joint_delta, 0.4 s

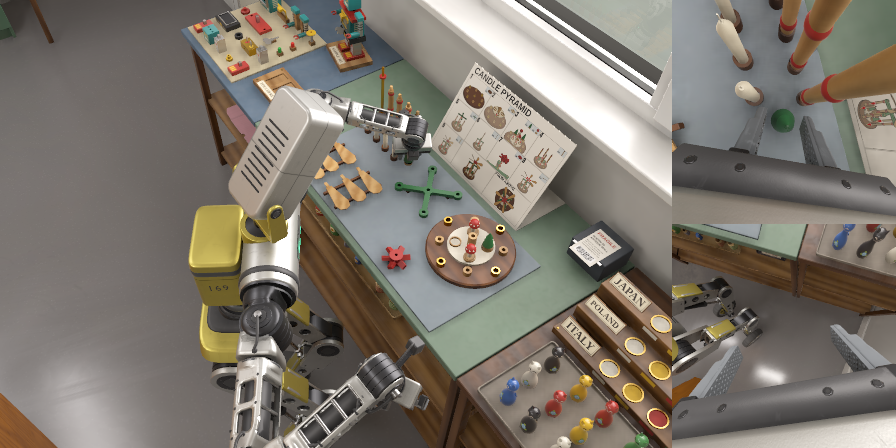R joints 100 95 -70 124 116 -97 -24, 303 -334 290, 17 30 -94, 87 -50 0, 110. L joints 53 73 -66 86 56 -85 108, 416 549 45, -2 42 -91, 100 4 0, 42. Torso joints 360. Base. Camera 225 -881 1508, -2 62 -78, 100 -1 -4

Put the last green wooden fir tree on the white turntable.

L501501501502500497500474 B500500500
